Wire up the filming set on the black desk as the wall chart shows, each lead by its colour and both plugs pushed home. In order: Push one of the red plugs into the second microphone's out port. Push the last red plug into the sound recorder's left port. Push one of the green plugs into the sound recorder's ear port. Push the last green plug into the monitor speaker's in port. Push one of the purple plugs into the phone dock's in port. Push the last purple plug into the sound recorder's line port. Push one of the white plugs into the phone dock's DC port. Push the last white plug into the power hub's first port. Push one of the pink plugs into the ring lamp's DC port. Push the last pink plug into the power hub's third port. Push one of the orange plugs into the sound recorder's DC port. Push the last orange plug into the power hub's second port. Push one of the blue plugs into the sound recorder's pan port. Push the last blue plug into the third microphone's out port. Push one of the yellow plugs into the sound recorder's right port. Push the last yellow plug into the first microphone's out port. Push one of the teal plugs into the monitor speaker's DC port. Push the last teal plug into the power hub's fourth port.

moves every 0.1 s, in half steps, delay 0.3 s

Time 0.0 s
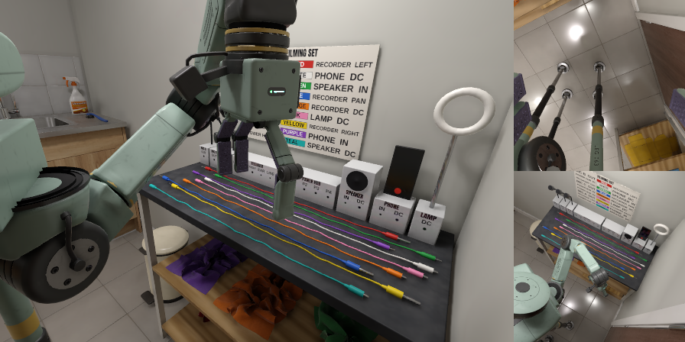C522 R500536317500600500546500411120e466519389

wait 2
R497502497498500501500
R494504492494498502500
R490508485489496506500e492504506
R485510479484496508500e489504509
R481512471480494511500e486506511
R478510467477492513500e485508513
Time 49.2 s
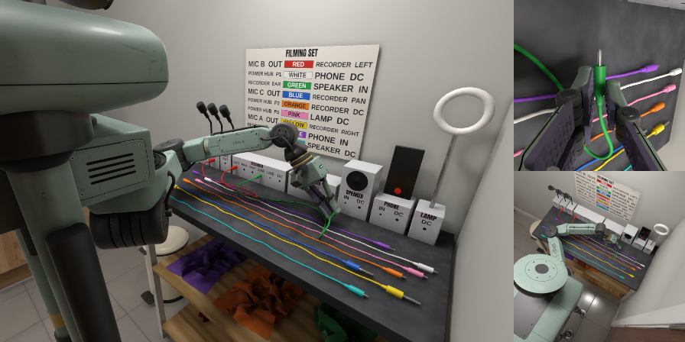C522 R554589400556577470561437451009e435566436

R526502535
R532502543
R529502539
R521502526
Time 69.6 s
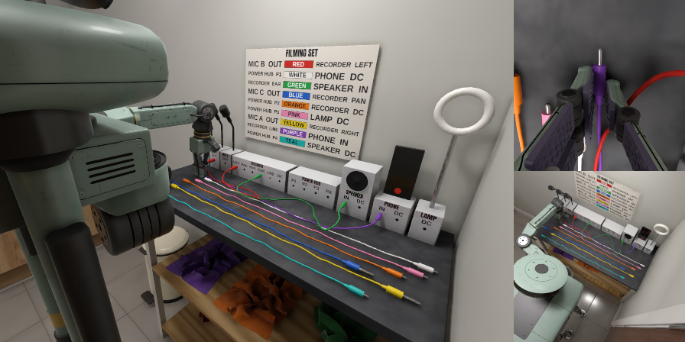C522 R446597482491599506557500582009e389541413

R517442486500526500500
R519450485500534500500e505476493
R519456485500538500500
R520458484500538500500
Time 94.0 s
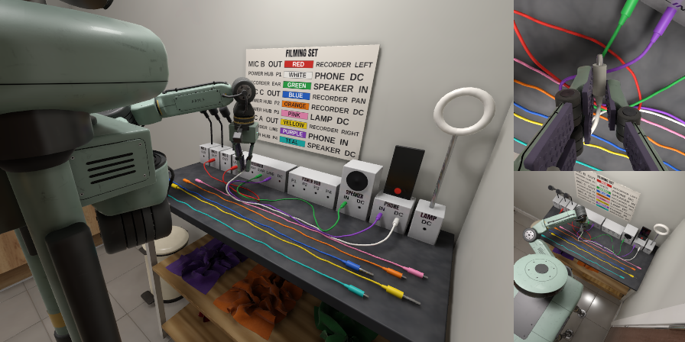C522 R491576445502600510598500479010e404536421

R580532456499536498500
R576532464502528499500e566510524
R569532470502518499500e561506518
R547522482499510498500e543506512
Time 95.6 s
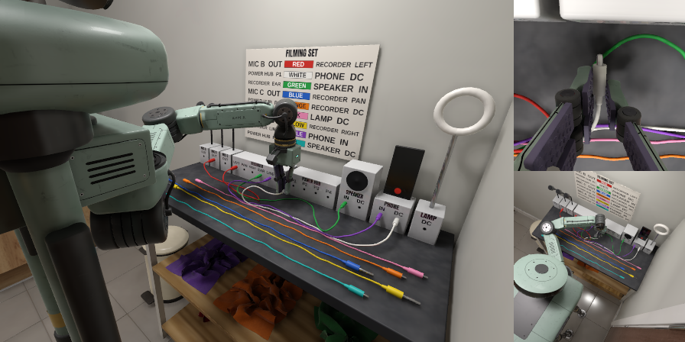C522 R525589433506600507580499440010e431542432

R509500514
R510500512e507494499
R513500516
R514500517
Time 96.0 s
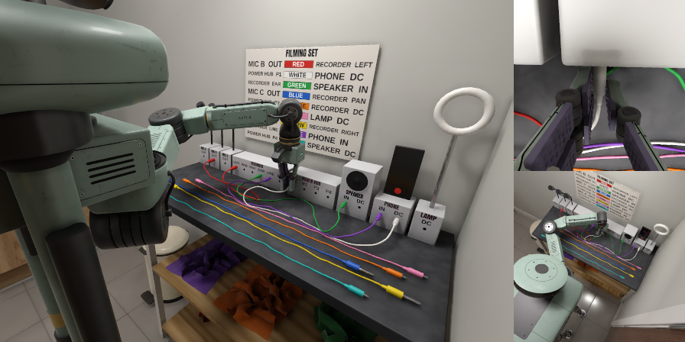C522 R528589437506600507580499440010e435542433

R513502516503500497500
R506500508
R503500503
R497500497
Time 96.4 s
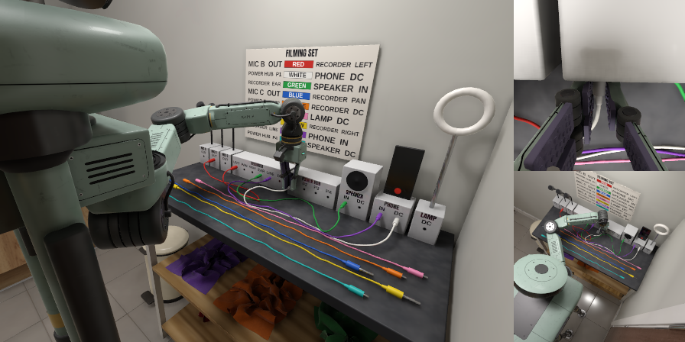C522 R530589439505600506580500440010e437542433

hold
R497500497
hold
hold
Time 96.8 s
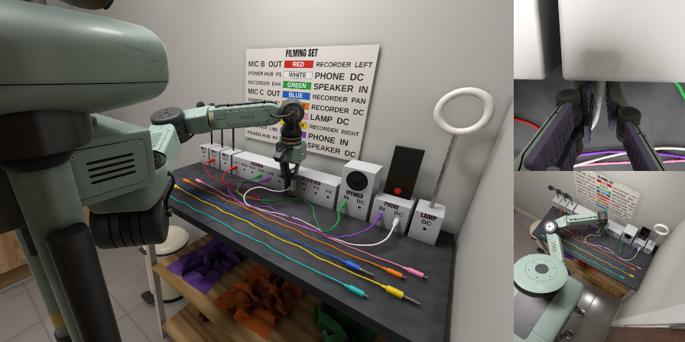C522 R529589439506599508580500440010e437542433

R497500497498500501510
R497500497498500501509
R499500498500500500500
R500500500
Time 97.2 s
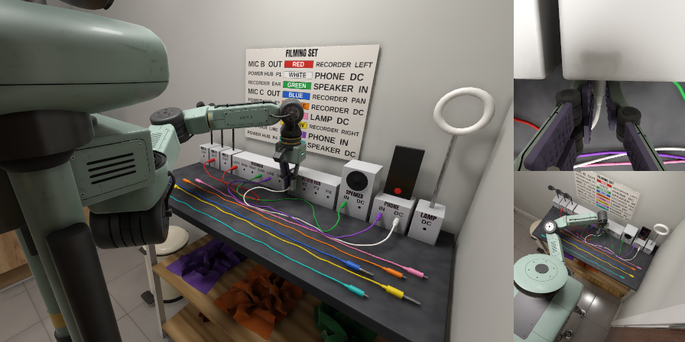C522 R529589439507599508580500440010e436542433

R499490496
R496476488500502500500
R499464467500508500500
R511460440500520500500e513476494
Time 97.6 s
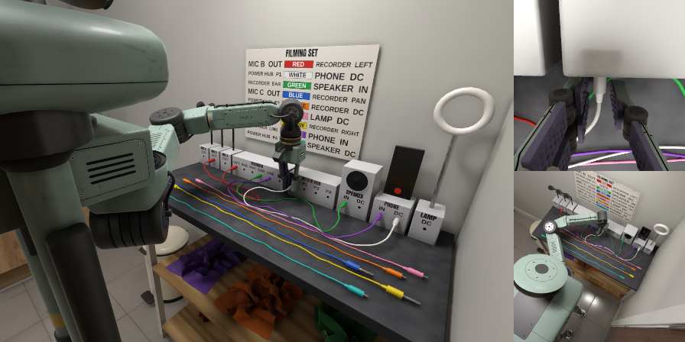C522 R529589438506600508580500440019e436542433

R527462422500530500500e530476496
R537472419500536500500e543486499
R542486425500538500500e551494500
R546496432500540500500e554500500
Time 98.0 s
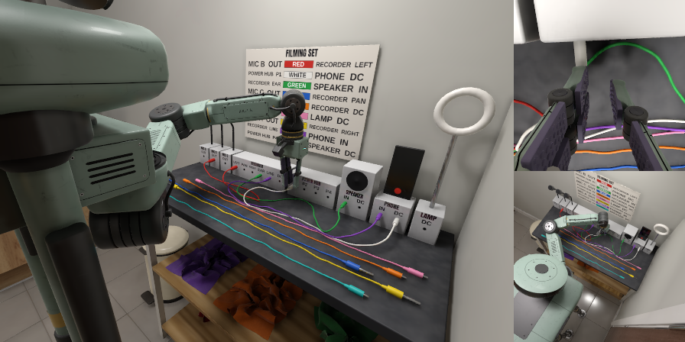C522 R530582430507599507573500432020e437539432

R548500438500538500500e557502500
R549502443500538500500e558504499
R549502443500538500500e559504496
R549502443499538498500e559506493
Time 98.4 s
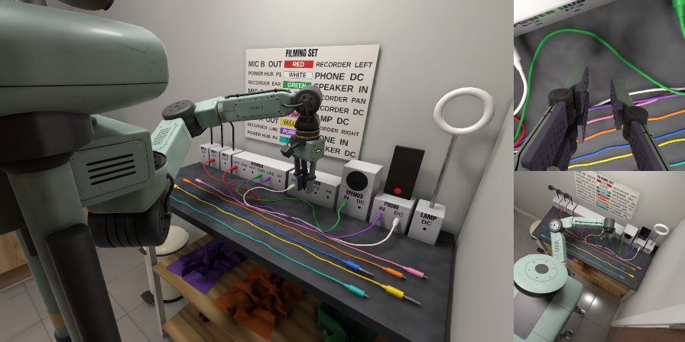C522 R538579416509599506555500417020e446537432

R549502443499538498500e561506492
R549504443500538500500e561506489
R549504440500538500500e564506487
R547502441499536498500e560508485
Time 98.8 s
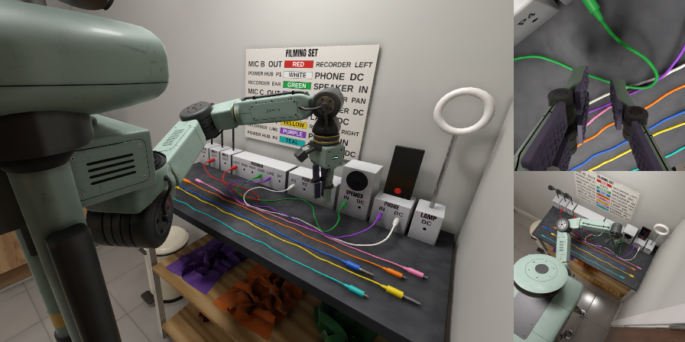C522 R549579402510599503527500404020e459537431

R549502443499538498500e560506482
R547504444500538500500
R549502443500538500500
R549502443500536497500
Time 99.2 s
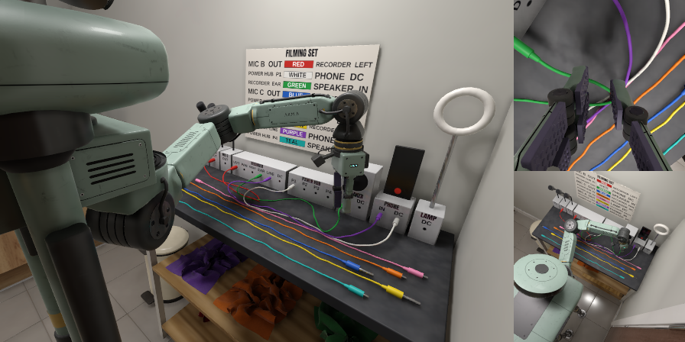C522 R560580390510599500500500400020e472539428

R547502441500536497500e559504471
R547504441500538500500e559504468
R551510439500538500500e561508464
R554522433499538498500e563512460
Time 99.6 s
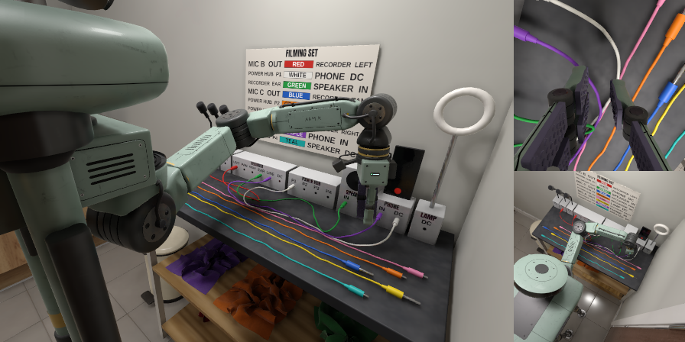C522 R570580378510599497473500404020e486540423

R550532434500532497500e558518461
R543538439500526497500e549520465
R530536455500516500500e537520473
R519524472500510500500
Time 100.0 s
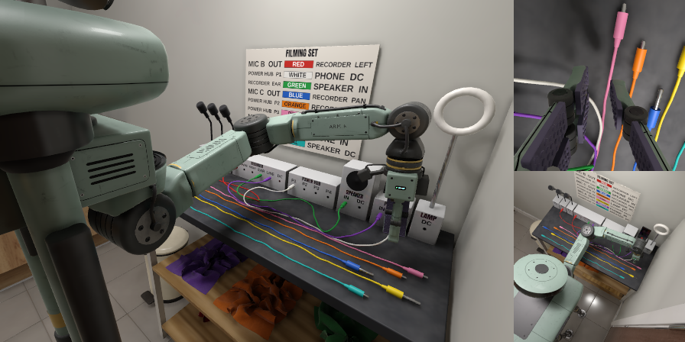C522 R581583365508599494448499415020e499542416

R510510487
hold
R500500500499500498500
hold
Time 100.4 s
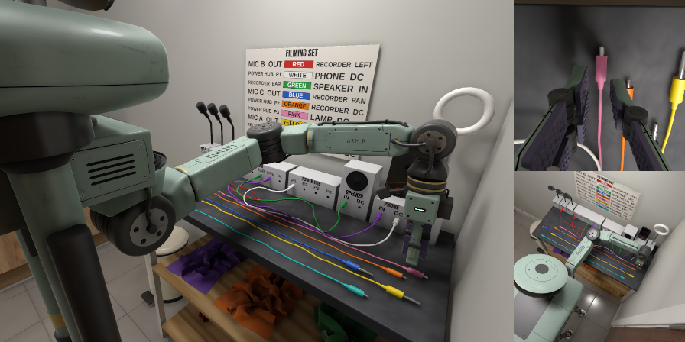C522 R586590356507600494438500421020e507545409

hold
R500512500
R499526498500502500500
R499534498
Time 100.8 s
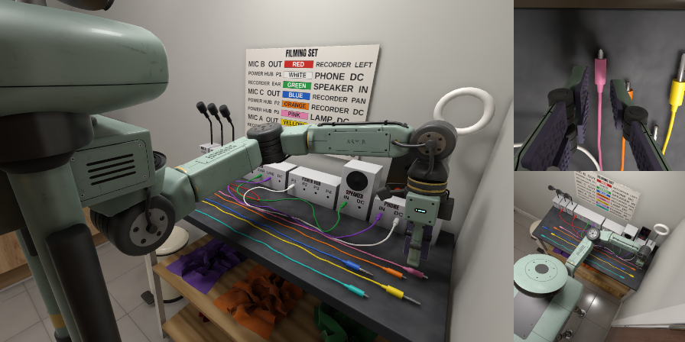C522 R587590356508599493438500421020e508546409

R499530498
R500522500
R502516499
R502508499
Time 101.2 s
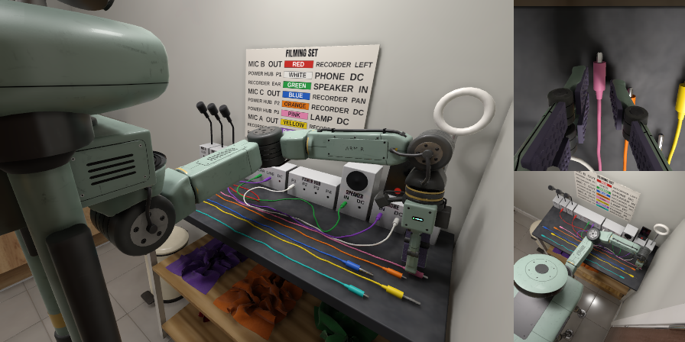C522 R586595356508599493438500422020e508548410

hold
R500504500500500500480
hold
hold
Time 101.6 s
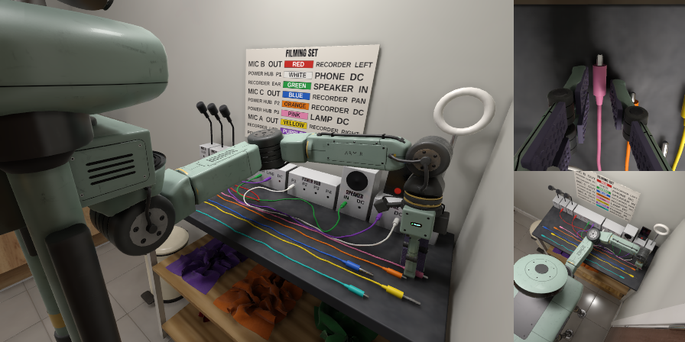C522 R587597356508599493438500422019e508550410

hold
hold
hold
hold
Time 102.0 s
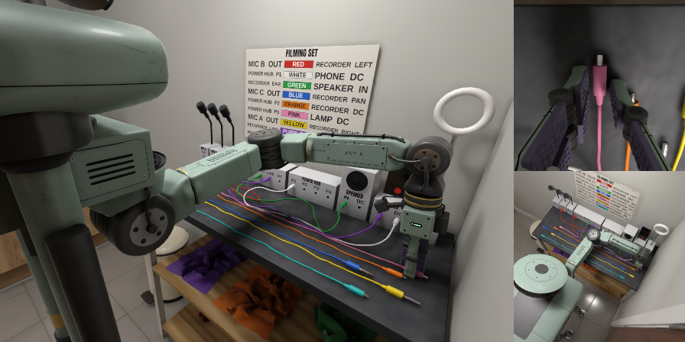C522 R587597356508599494438500422019e508550410

hold
R500502497
hold
hold
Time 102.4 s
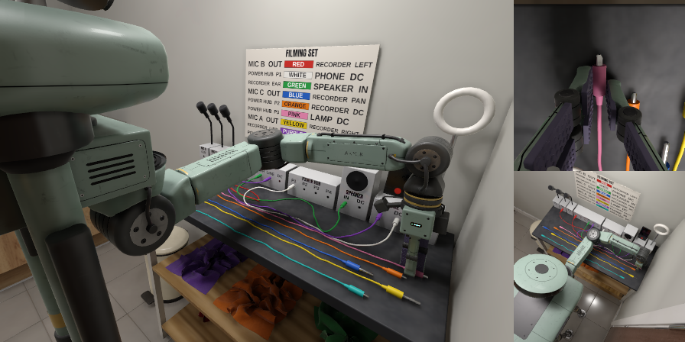C522 R587597356508599494438500422011e508550410

hold
R497484500
R496466501500498500500e494476499
R498448504500488500500
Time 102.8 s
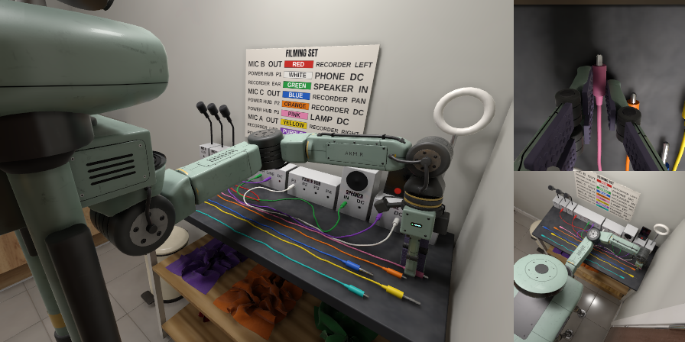C522 R587597356508599494438500422010e508550410

R501442504500476500500
R505448503500468500500
R505456503500464500500
R505462503498464501500e500470490
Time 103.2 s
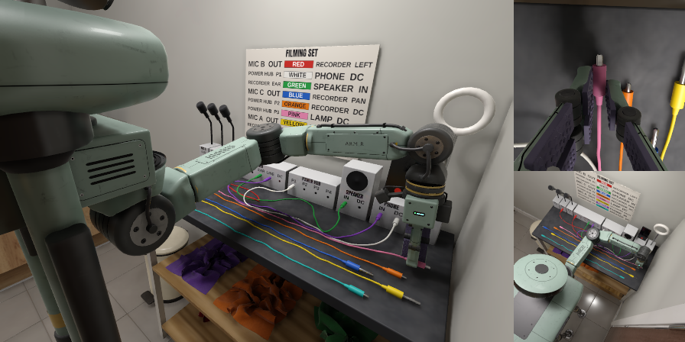C522 R586591356509599494440500420010e507546410

R505460503500462500500
R505460503500462500500
R505462503500464500500
R507464505500464500500
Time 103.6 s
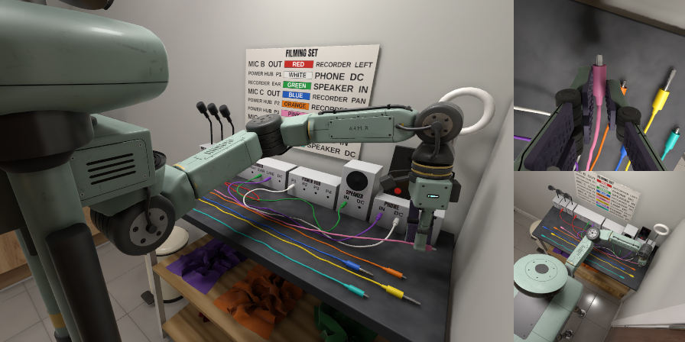C522 R587581357510599496462500408010e507540408

R505470503500464500500
R507480505500462500500e500478487
R509492508500462500500e500482490
R510504512500464500500e502492493
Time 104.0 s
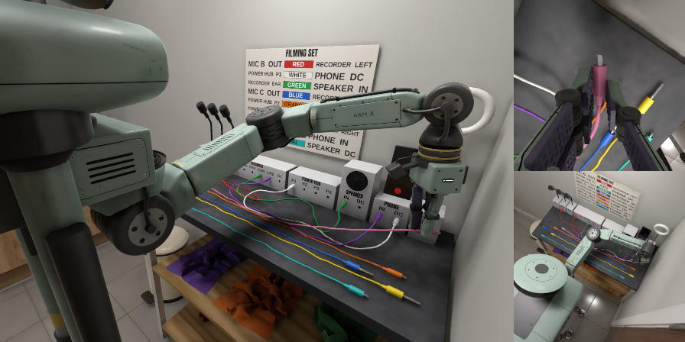C522 R588573358510599499488500401010e508535405

R510516512500464500500e503500497
R511522514500462500500e503502497
R513524513500462500500
R512526511500464500500
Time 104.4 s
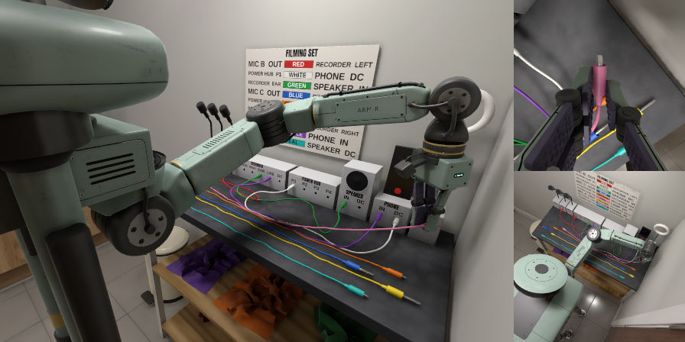C522 R590571360510599502518500402010e508532403

R510526512500462500500
R511526514500462500500
R511524514500462500500
R511526514500462500500e506502495
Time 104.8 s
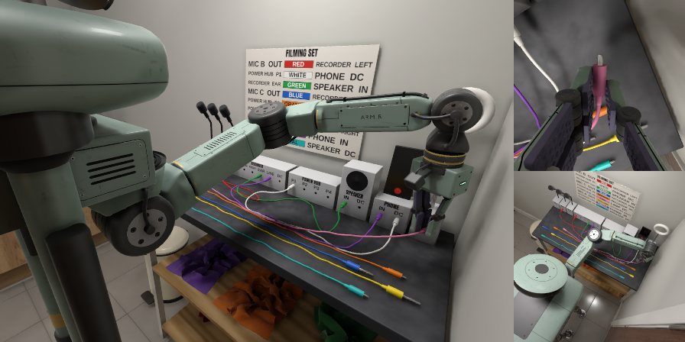C522 R592576362509599504541500409010e509533402

R513528516500464500500e506502495
R517530517500470500500
R518534519500474500500
R514530517502482499500
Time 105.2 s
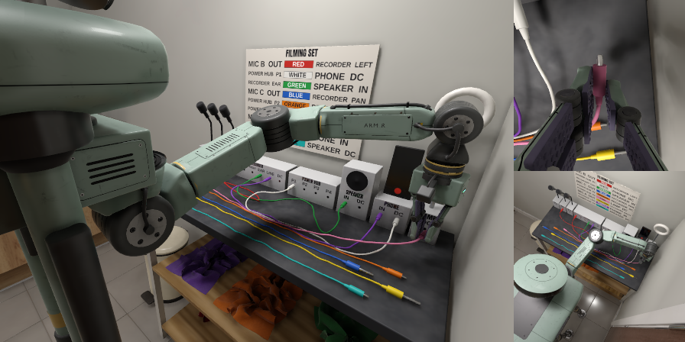C522 R595581365508600506565500424010e510534402

R509518511502490499500
R504508505
hold
hold
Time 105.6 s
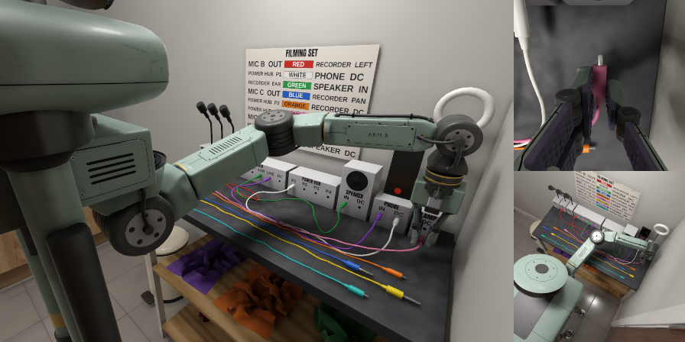C522 R598588369506599508578500437010e512537401

hold
R513500516
R522500531500498500500
R525500534
